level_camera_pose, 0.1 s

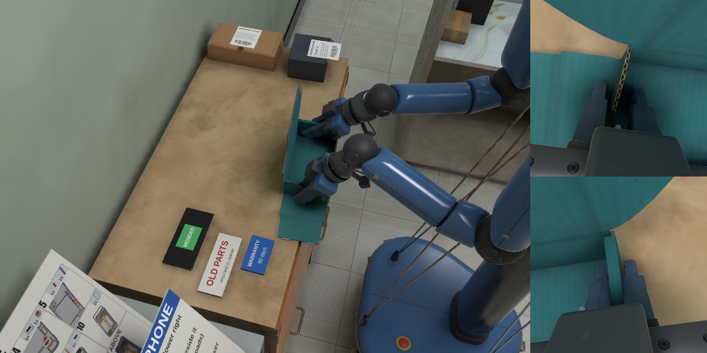R 123 1012 917, -71 68 17, 19 -5 98, 14. L 97 1018 717, -49 86 12, 24 0 97, 26. Base. Camera 1040, 0 80 60, 100 -1 0
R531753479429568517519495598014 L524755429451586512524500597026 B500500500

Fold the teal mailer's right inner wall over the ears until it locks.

R531754480429568519520494598005 L524754429452587512524500597026
